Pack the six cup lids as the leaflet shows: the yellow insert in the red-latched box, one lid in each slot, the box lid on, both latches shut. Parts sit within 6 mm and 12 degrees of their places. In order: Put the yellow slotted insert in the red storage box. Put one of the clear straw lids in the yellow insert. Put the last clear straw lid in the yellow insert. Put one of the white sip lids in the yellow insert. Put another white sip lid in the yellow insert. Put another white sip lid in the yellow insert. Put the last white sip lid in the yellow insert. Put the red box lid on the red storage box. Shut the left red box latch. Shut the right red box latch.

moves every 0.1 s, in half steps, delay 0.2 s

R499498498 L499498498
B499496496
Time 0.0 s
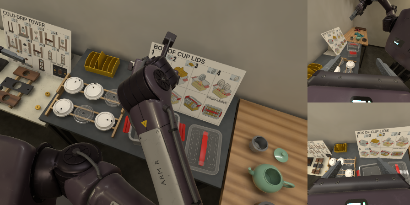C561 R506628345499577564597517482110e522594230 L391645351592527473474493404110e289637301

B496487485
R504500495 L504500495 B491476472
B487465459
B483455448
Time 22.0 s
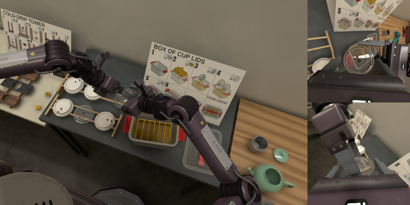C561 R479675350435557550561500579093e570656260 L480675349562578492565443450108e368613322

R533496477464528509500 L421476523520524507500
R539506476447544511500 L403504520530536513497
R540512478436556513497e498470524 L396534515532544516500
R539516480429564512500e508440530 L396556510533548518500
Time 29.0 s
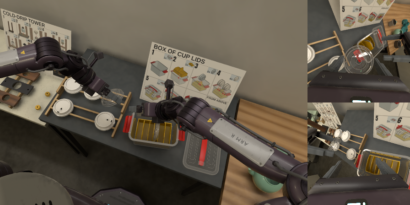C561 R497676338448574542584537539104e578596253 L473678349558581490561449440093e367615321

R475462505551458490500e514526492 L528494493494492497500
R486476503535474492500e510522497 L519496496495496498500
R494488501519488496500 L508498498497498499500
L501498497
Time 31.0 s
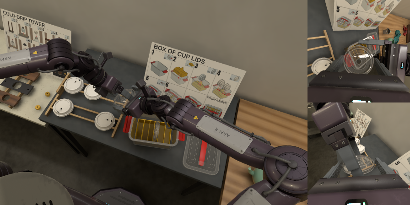C561 R480676349435557550561501579098e574604265 L482677348561578489565442450093e371615324

hold
R501498497500502500497
hold
L501498497500498500515
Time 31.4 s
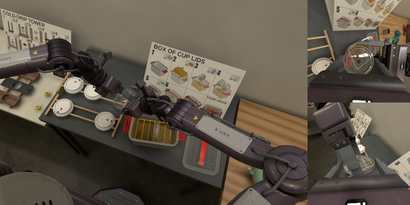C561 R480676349435557550561500579097e574604265 L482677348561578489565443450093e371616324

hold
hold
L501500497500500500500
hold
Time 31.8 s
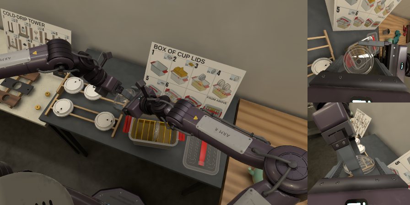C561 R480676349435557550561501579096e574604265 L482677348562578490565442450108e371616324

R501500497500500500497
L499496498
R503498496 L493484504
R505494493 L483470510
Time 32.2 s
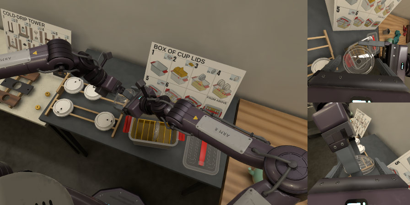C561 R480676349435557550561501579095e574604265 L482677348562578490565442450108e371616323

R513490486493506499500 L466460517506506503500
R522488481483514503500 L451460518515516506500
R529494479464530506500e502480487 L434486514526534510500
R533506477447546507497e492476498 L426522507537548516497
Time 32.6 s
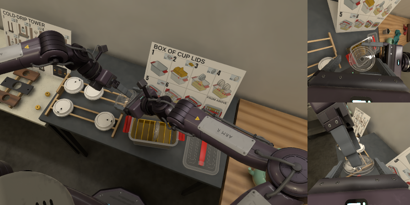C561 R483674347437560550565506575094e575602262 L475669352559580491563446444108e368613321

R531514482438558507500e484480512 L428560499540556519500e488494491
R530518483433568508500e478484522 L435590490540560519500e492502493
R531518482434576505500e472484527 L448608481536558519500e497512499
R530518481439580502500e466486530 L460614477530552517500e503518510
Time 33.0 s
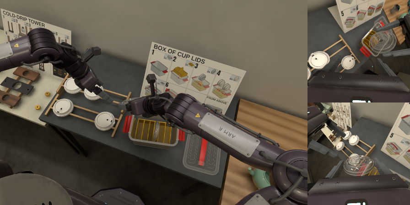C561 R491678343455580540589538523093e573597263 L458684352543590494532479408105e364612318

R529518479446582498500e462488535 L472612474525546516500e511520512
R531516478451586495500e459490537 L480604472521540513500e516520516
R532516480457590492500e455494539 L487578477515528510500
R532516480462592489500e452498541 L492550486508516507500
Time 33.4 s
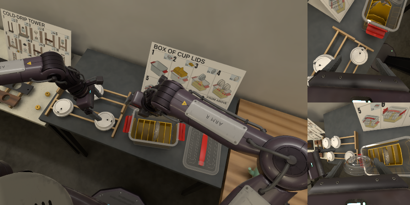C561 R497682339478594526581532450093e565595270 L452709347532595498501497400105e365616320

R531514478466592485500e447500541 L496524493504508503500
R531514478471592482500e443500541
R529514479478590478500e432480534
R528512480485584477500e421464526
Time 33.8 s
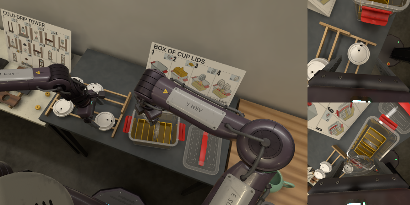C561 R504685335503600508529507404093e555594278 L451713346530595499496500400105e367618321

R522506486491562480500e434470516
R515502489495540487500e460490511
R509500492499520494500
hold
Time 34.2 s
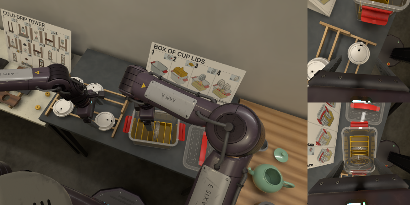C561 R508687332517599498487500401093e542588282 L451713346530595499496500400105e367618321

hold
hold
R501520497 L501504497501498502500
R501542497 L503508498
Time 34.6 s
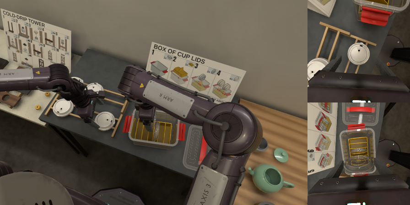C561 R508687332517598498487500401093e542588282 L451713346530595499496500400105e367618321

R502560499 L505516497500494500500
R502572499 L507524496500492500500
R501576497 L509530495500492500500
R500570496e490542519 L510532497500492500500
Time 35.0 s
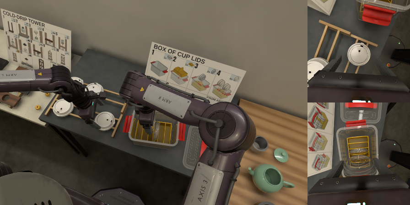C561 R508702332517598498487500401093e541596285 L452718346529596500501500400105e368619322

R503556496500500504500e495530512 L510532497500492500500
R503542496500500509500e511524503 L510528497
R504536495502500512500e529530498 L508524498502498499500
R504534495503500517500e536530494 L506522499
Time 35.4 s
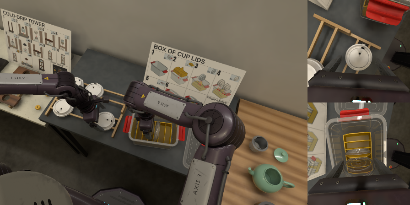C561 R508713332514599497487499401093e541603288 L454724346529596501505500400105e371622324

R503528496502500515500e527522494 L507516496
R501522497501500511500e516514496 L505512497
R502518499503500510500e514516497 L502508499
R501516497502500508505 L501504497500498500497
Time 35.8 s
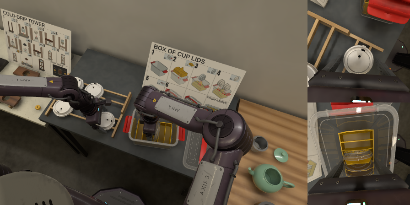C561 R509720332503600499487499401093e547608287 L455729346530596502505500400105e373624325

R503508496 L501500497501500502496
R503502496501500502500
L502498499500500500500
L502498499500500500497
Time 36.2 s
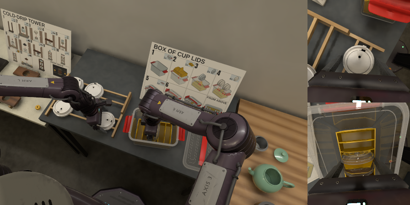C561 R509722332500600500487500401098e550609286 L455730346529596502505501400101e374624326

L501498497500500500500
R501498497 L501498497500500500497
hold
L501498497500500500497
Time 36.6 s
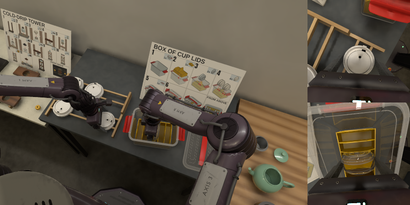C561 R509722332500600500487500401098e550609286 L455730346529596502506500400095e374624326

hold
R501496497
R501484497 L501496497500500500497
R501472497 L501492497
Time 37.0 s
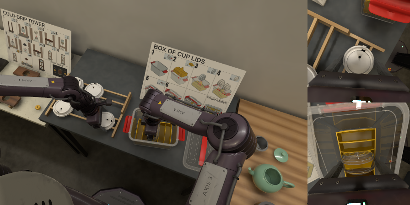C561 R509721332500600500487500401098e550609286 L455729346529596502506500400093e374624326

R501470497 L501486497
R501476497 L501482497
R501496497 L501476497
R501516497 L501470497
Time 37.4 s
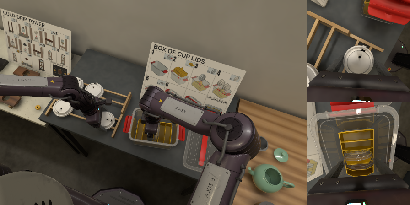C561 R509716332500600500487500401098e551606284 L455727346529596502506500400092e373623325

R501524497 L502464499500498500497
R501520497 L502460499500496500500
R501500497 L504456495497494499500
R501474497500498500500 L507452496495492496500
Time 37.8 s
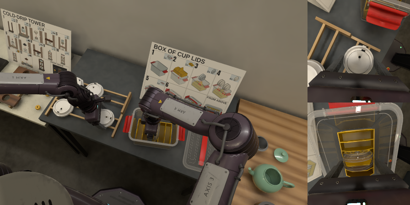C561 R509720332500600500487500401098e550609285 L455720346529596502507500400092e371621324

R500438500501494502500 L507452496494490494500
R496412500505486504500e511444478 L510450497494488494500
R490400503512464509500e518434467 L512448498492484493500
R482402505518440513503e527440458 L515446498489480492500
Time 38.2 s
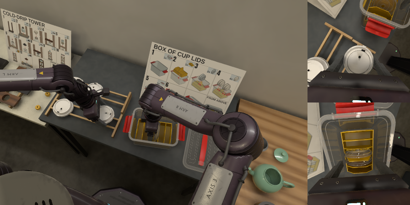C561 R509709333499600501492501400098e552601282 L457709346533594501515495401090e368618322

R477418508525422516500e532454455 L518448499487478493500
R475436512532410516506e536466454 L521448500486476492500
R477448513537408514500e536478457 L525450500485476490500
R478456510542410509500e535486460 L527450499485476490500
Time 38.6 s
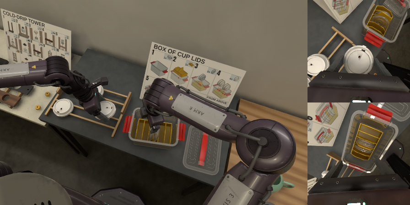C561 R504690335483597515546521414104e560590272 L460698346539592498531485406090e366616320

R477460508549412505500e533490461 L528452501484474488500
R477460508552414503500e533496461 L530454500482472489500
R479460507557416500500e541516463 L535458501481472490500
R482460508562420495500e541522466 L539462501481474490500
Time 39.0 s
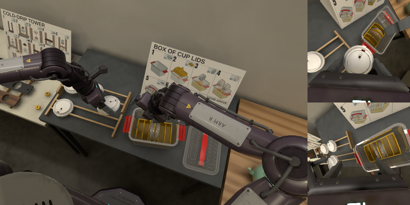C561 R498680338461586531587546483104e567587263 L467686347548588495549468419090e366615320

R483462507567424492500e538528470 L539468501478474489500
R482462508569428489500e536532471 L538474502478476489500
R481464506570434486500e530530476 L538478502482478492500
R482466505568442487500e528536480 L533482502484480493500
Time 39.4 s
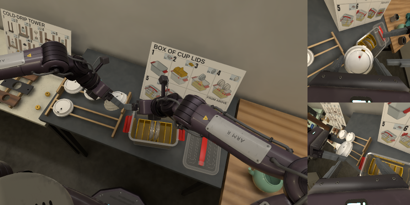C561 R494673340446572543582534546104e576592255 L475680347555583491559454434090e368615322

R489474504553458489500e520530487 L526486501487484493500
R493484499535474492500e511516491 L522490499490488494500
R495490498517486497500 L516492500494492497500
R499496498 L509496500496494497500
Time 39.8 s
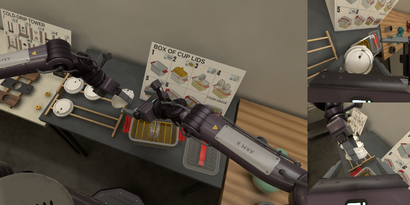C561 R491667341436558550563502578104e580597251 L481677348560579490564445447090e371616323

hold
hold
L499498498500500500500
hold
R499500498
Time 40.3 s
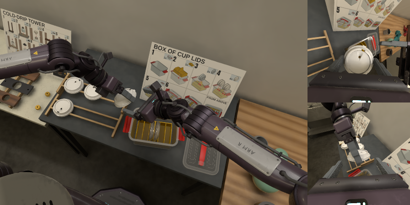C561 R491667341435557550561501579104e580598251 L483677348561578490565443450090e371616324

R491504505
R483510510502500499500
R471520518
R464528525
R462530526
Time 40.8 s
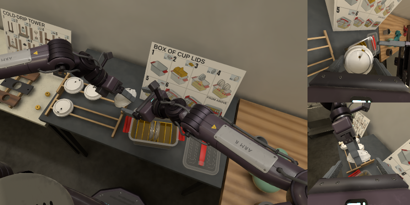C561 R488669343435557550561500579104e578599256 L483677348561578490565443450090e371616324

R468524520
R479514512
R490508506502500499497
hold
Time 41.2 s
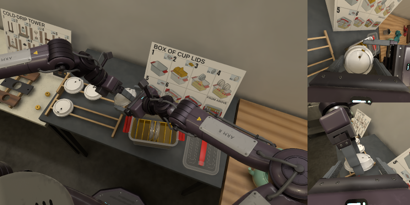C561 R481675349435558550561500579104e573602265 L482677349561578490565443450090e371616324

hold
R501500497500500500497
R501500497500500500497
R501498497500500500497
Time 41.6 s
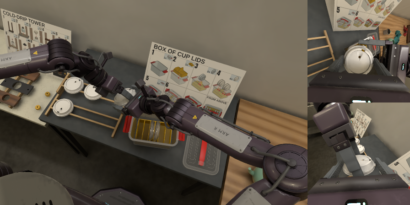C561 R480676350435557550561499579099e573602265 L483677348561578490565443450090e371616324

R500498496500500500497
R500498496501500502497
R501498497501500502497
R501498497500500500500
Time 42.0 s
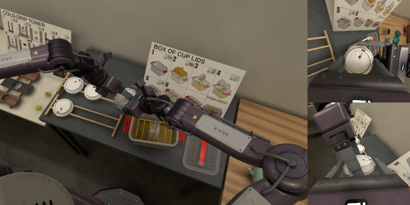C561 R480676349435557550561499579094e573602265 L482677348561578490565443450090e371616324

L501498497500500500517
hold
hold
hold
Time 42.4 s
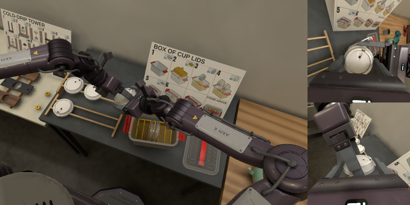C561 R480676349435557550561500579094e573602265 L483677349561578490565443450090e371616324

hold
R501500497500500500497
hold
R503498496 L494488501
R506494494 L484474509
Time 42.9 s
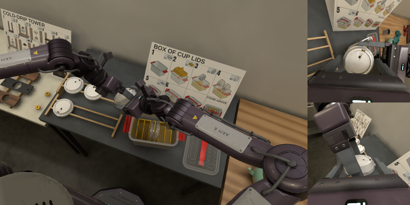C561 R480676349435557550561500579093e573602265 L483677348561578490565443450108e371616324

R514490488494506501500e504488491 L471458521503504501500e491478491
R522488481483514503500 L453454531508510502500
R525494479464530506497 L435470543517520506500
R525506479445546508500 L420496554526532510497
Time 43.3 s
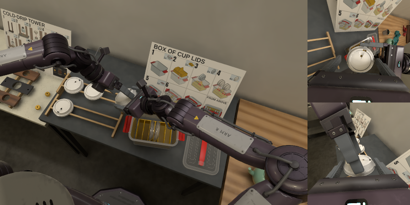C561 R482675348436559550564503577092e574600263 L478670352561579490564444447108e368612321

R527514483436560508500 L414522559532540512500
R525518484433568508500e472480523 L412544560533544514500
R522520481436574504500e465476528 L415560557534548515500
R522518481441580501500 L423570550532548516500
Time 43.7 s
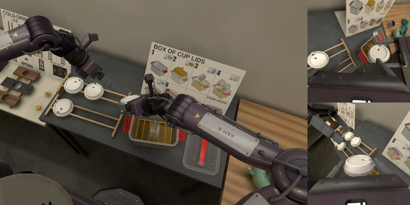C561 R488677344450575543585533540091e571596264 L460672365552585492551461423108e366610320

R523516480444584499497 L431582545529546516500
R525516479450586496500 L439592539527546515500e520504516
R525518479457588492500 L450592533524542514500
R525516479462592489500e446498542 L457586526520536512500
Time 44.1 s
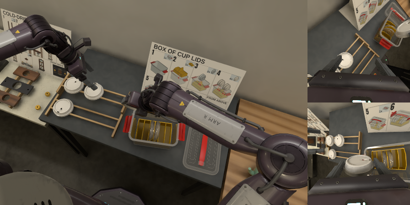C561 R493681340472591530587537468090e563594271 L443689376540591495522486403105e369611321

R525514479469594485500e440498540 L470566517514526508500
R525514479473592481500e436500541 L480542509508516507500
R523514480478590478500e423484534 L492518502505508504500
R522512481485584477500e418474525
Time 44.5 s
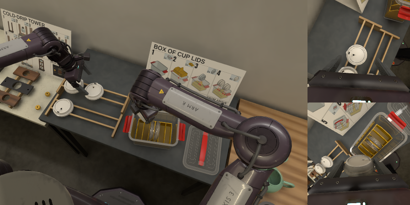C561 R498684337497599514545514412090e551593280 L434706382532595498498499400105e372614324

R516506484490562483500e435482518
R512502489496540489500e456490511
R508500493499520494500e473494506
R504500495
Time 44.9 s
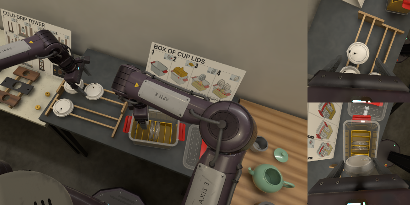C561 R502687333515599499492500400090e538589283 L433708382531595498496500400105e372614324

hold
hold
hold
hold
